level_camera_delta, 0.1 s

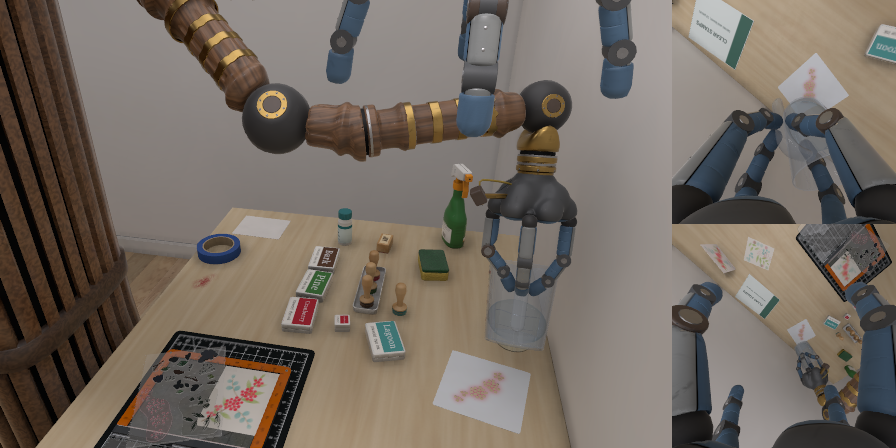R 110 99 426, 0 100 0, 21 0 98, 195, tips 0 -110 179, 109 0 179, 0 109 179, -109 0 179. L 304 503 685, -6 93 -35, -93 7 36, 14, tips 0 16 178, 16 0 178, -1 -18 179, -45 0 179. Camera 741, 0 49 87, 100 0 0

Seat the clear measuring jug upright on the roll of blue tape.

R500500500500500500500 L498516487491499502486t500476485i465500475m503537474r538500482
